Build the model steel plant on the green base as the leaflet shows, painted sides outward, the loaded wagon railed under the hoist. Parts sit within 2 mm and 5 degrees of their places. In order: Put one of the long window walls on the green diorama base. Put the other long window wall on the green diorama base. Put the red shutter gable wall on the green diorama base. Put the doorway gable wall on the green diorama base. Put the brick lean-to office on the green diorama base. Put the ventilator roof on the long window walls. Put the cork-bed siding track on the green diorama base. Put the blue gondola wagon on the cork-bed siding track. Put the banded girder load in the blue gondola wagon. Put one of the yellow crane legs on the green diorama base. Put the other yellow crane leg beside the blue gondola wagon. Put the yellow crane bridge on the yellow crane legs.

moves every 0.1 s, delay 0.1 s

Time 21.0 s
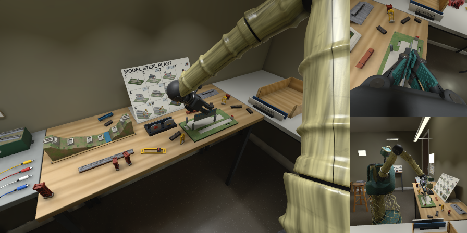C538 R539616415566565537549500413002e576494350 E478538

R500503500499500501500
R500502500
R500502500500500501500
R501502501
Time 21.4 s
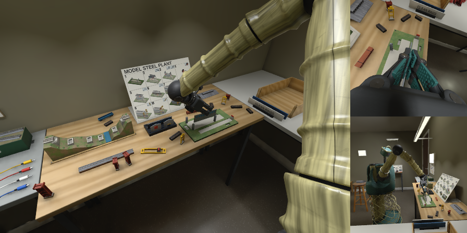C538 R539617415565567536549499413002e577495350 E478538

hold
R500501500
hold
R499501499501500499500
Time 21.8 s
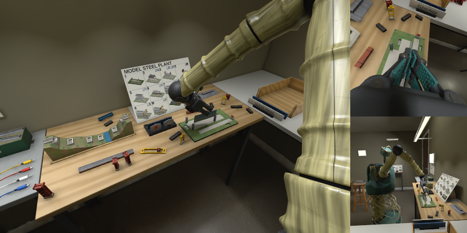C538 R540618415565567536549500413002e578496351 E478538

R499502499501500498500
R499503499
R499503499500500499500
R499504499501500498500
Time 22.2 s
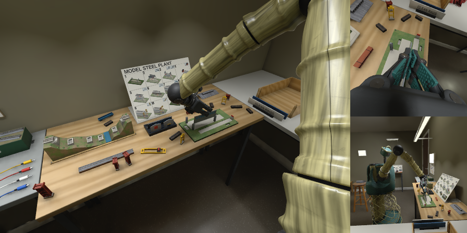C538 R540619415566566537549500413002e576496351 E478538

R498504499501500498500
R498504499501500498500
R499505499
R499505499
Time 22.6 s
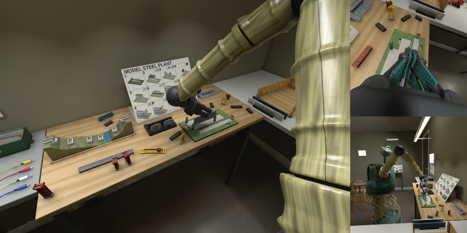C538 R539621415568563538549499413002e573497353 E478538

R499505500
R499505500
R499505499
R500505499
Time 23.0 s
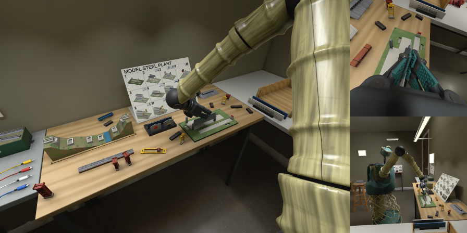C538 R539623415568563538549499413002e572498354 E478538

R499505499
R499505500
R499505500
R499504499
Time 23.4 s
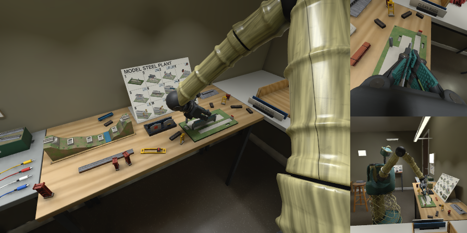C538 R539626415568563538549500413002e571499355 E478538

R499503499
R499502499
R499502500
hold
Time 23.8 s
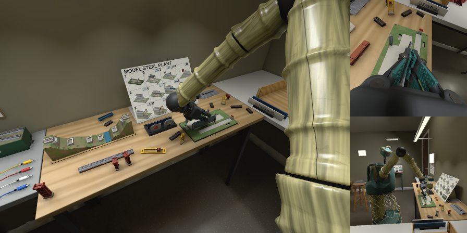C538 R539628415568563538549500413002e570500356 E478538

R499501499
hold
hold
hold
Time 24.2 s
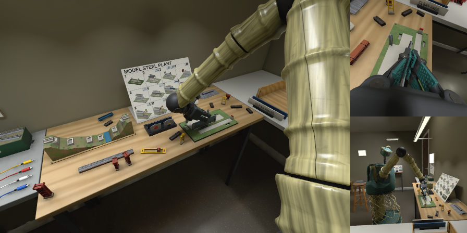C538 R539628415568563538549500413002e570501357 E478538

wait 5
R499500500500500500515
hold
hold
hold
R500497499
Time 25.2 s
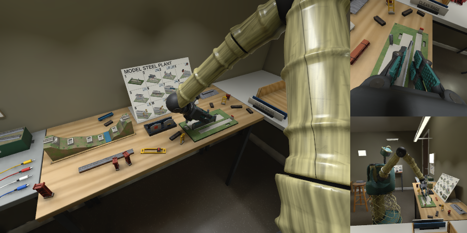C538 R539628415568563538549499413021e570501357 E478538

R500489499
R497482500
R487477500
R476476501
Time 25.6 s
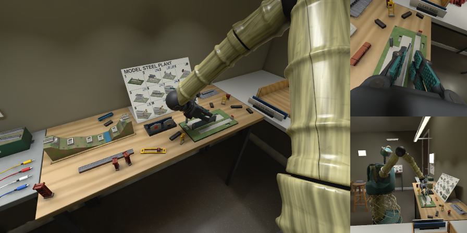C538 R538624415568563538549500413021e571498355 E478538

R464480501
R457485501
R454489502
R453492502
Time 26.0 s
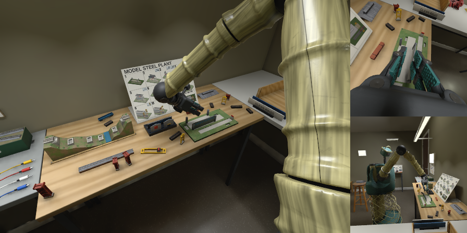C538 R524615415568563538549500413021e562495353 E478538

R453494502
R453497502
R453500502
R455503501
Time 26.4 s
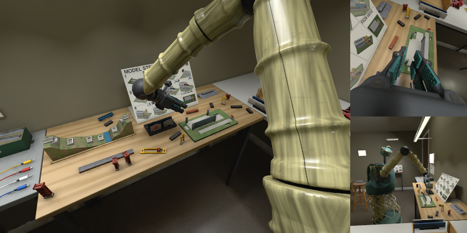C538 R503613416568563538549499413021e545496355 E478538

R463505501
R473508501
R484509501
R491509500
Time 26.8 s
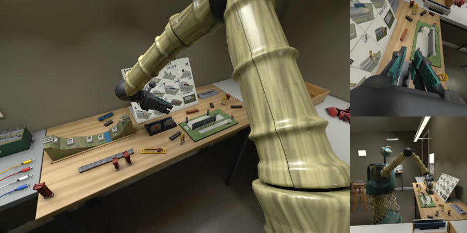C538 R486615416568563538549499413021e531501357 E478538

R496505500
R499502500
hold
hold
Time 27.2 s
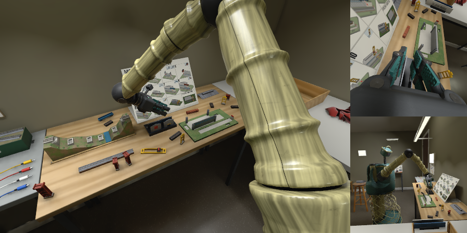C538 R484618416568563538549499413021e529503358 E478538

hold
R499505499
R499511499
R500516500
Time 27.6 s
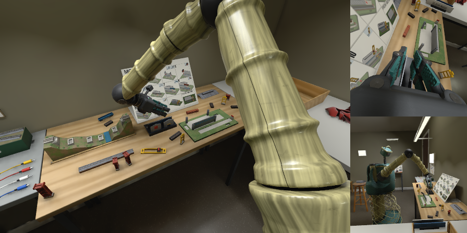C538 R484619416568563538549499413021e528503358 E478538

R500518500
R500517500
R500515500
R500510500
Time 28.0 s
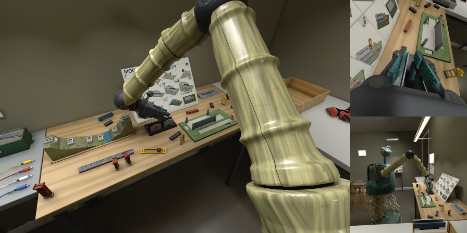C538 R484627416568563538549499413021e526507361 E478538

R500505499
R500502499
hold
hold
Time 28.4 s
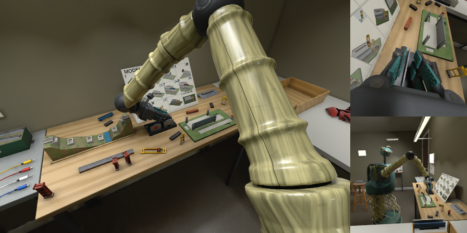C538 R484629416568563538549499413021e525509362 E478538

R500500500
hold
hold
R500500500500500500479
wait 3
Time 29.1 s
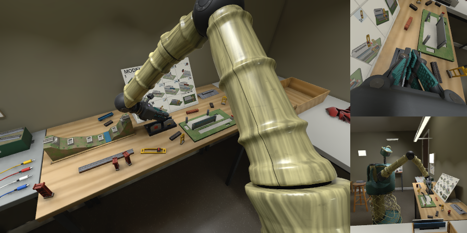C538 R484630416568563538549499413002e525509362 E478538

hold
hold
R500495499
R500488499e507494498
R500478500
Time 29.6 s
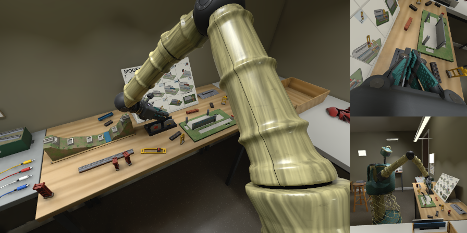C538 R484628416568563538549499413002e525509361 E478538

R500469500
R500468500500497500500
R503474501500491500500
R506483501500487500500
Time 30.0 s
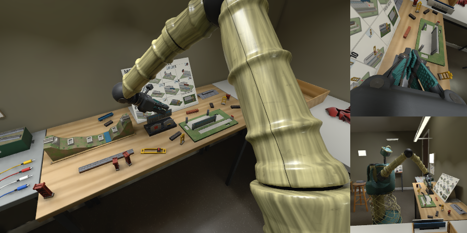C538 R484616417566563541553500415002e530502358 E478538

R507489502500485500500
R507493502500485500500
R507495502500485500500
R506496502500485500500
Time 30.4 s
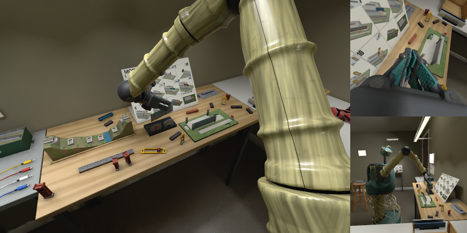C538 R487611417555563554570500429002e539495354 E478538

R506497501500487500500
R504497501500491500500
R502498501500494501500
R502499501500496500500
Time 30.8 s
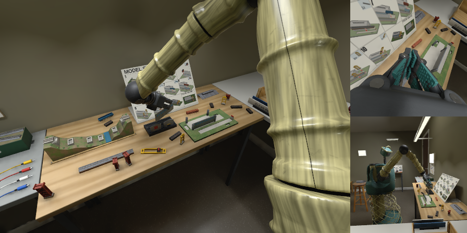C538 R489610418545563563582500442002e547492352 E478538

R501499500500497500500
hold
hold
R500500500
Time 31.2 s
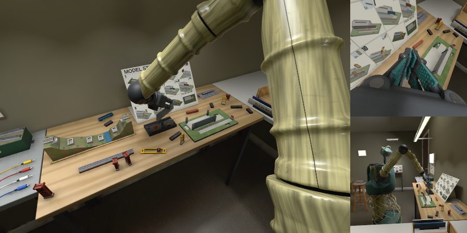C538 R490610418542563565584500445002e549492351 E478538

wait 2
R501499500500497500500
R503498500500493500500
R505497501500490500500
R506497502500487500500
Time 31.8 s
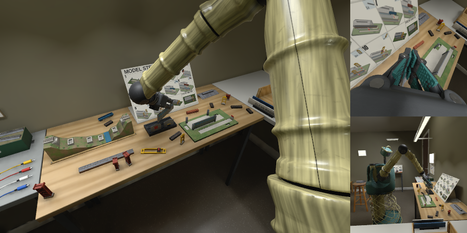C538 R491610418539563567586500450002e552491351 E478538

R507498502500484500500
R508497502500482500500
R508497502500481500500
R508497502500481501500
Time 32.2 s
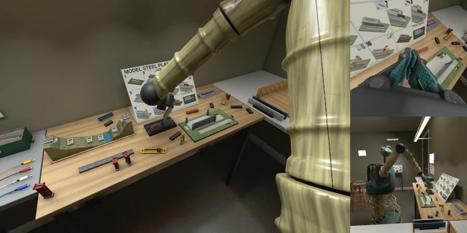C538 R494608420523563574596500471002e564490348 E478538

R507498501500482501500
R508498501500482500500
R508498502500481500500
R507498502500481500500
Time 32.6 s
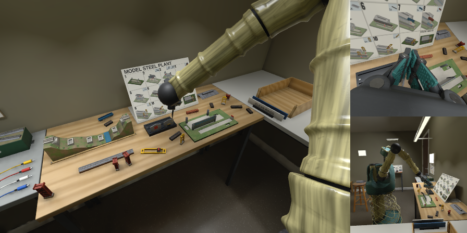C538 R497607421501563578600500499002e582491345 E478538

R508498501499482500500
R508498501499482500500
R507498501500481500500
R508499501500482501500
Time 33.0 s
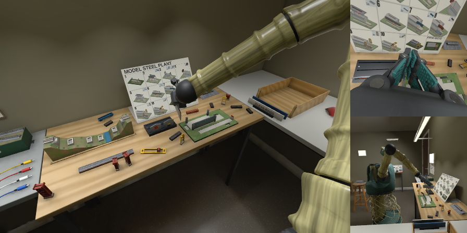C538 R500607421479564574596500527002e599495341 E478538

R508499502500482501500
R508498502500481500500
R508499501500482500500
R508498501500482500500
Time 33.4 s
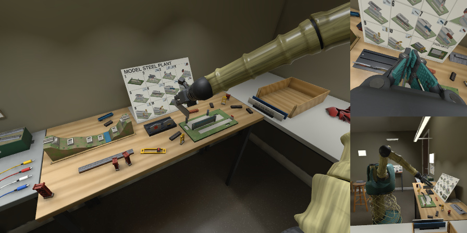C538 R504606422459563566585500553002e613499336 E478538

R508499501500482500500
R508499501499482500500
R508500501499482500500
R508499501500482500500
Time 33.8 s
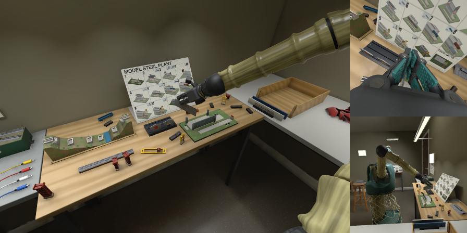C538 R508606422442563552567500574002e617498331 E478538

R508500501500482500500
R508500502500482500500
R508500502500482500500
R508500501500481500500e496504507
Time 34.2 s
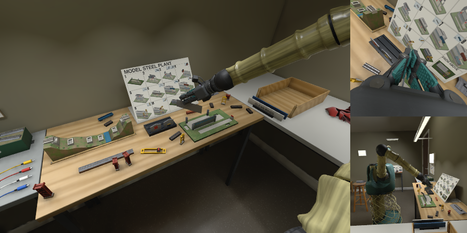C538 R511606423430563534544500590002e615497331 E478538

R508500501499481499500e497506509
R508501501499482499500e497508510
R508501501500482500500e496509512
R508501501500482501500e496510513
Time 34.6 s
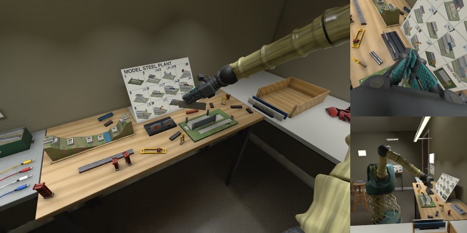C538 R515606423424564512516500599002e614499335 E478538

R508501501500482500500e495511514
R508502501500482500500
R508502501500482500500
R508503501500482500500
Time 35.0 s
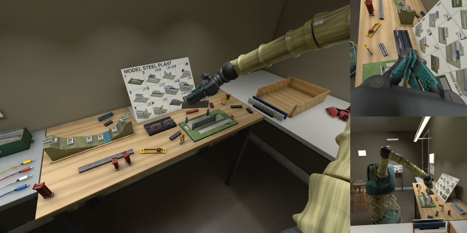C538 R519606424423563491488500599002e612503340 E478538

R508504500500481500500
R508505500500482500500
R506506501499485500500
R505508500499488500500
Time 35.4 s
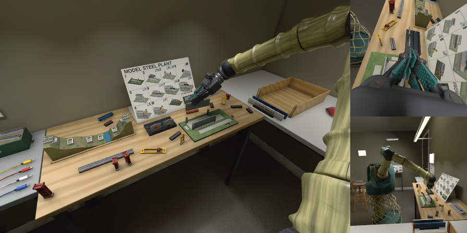C538 R523608424428563470461500592002e608509348 E478538

R502512500500492500500
R501513500
R500510499
R499505499
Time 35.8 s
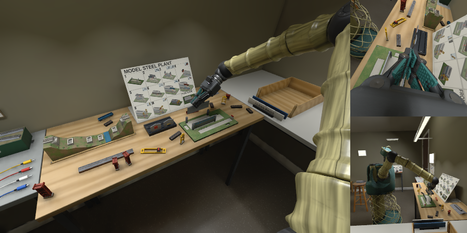C538 R525613425433563461450501587002e605513353 E478538

hold
hold
hold
hold
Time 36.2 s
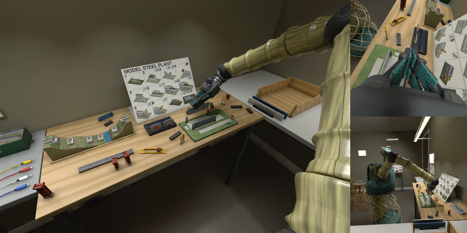C538 R525615425433563461450500587002e605514353 E478538

R500500500
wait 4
R499499499
hold
R499499499
hold
hold
hold
R499500499501500498500
R499502499502500497500
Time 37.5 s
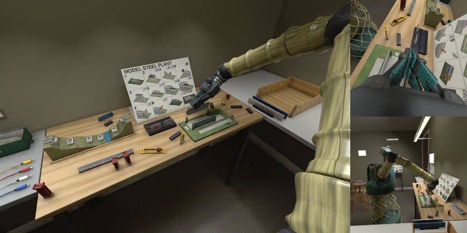C538 R525615424433563461450500587002e605514353 E478538

R498502499
R499503499501500498500
R500503500
R499502499
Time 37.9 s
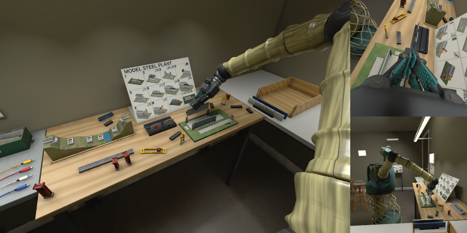C538 R525616424435566463450500587002e603512353 E478538

R499502499500500499500
R499502499
R498502499
hold
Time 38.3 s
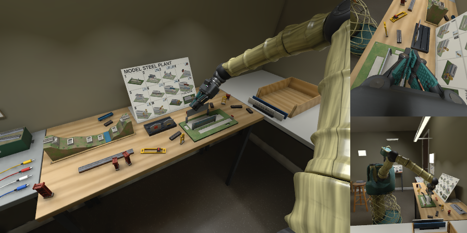C538 R524617424436567463450501587002e602512353 E478538

R499501499
R499501499500500501500
R499501499
R499501500499500502500
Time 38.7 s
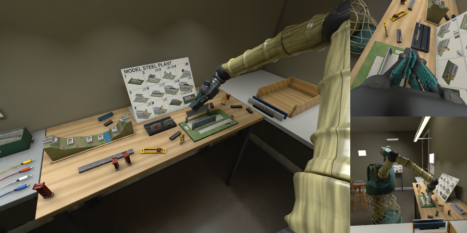C538 R524618424436567463450500587002e602513353 E478538

R500502500
R500503500499500502500
R500504500499500502500
R501504500499500502500
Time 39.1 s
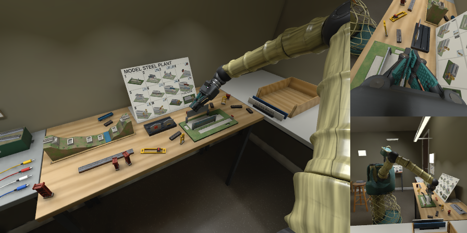C538 R525619424434565462450501587002e603515354 E478538

R500505500
R500505500
R499505499
R499504499
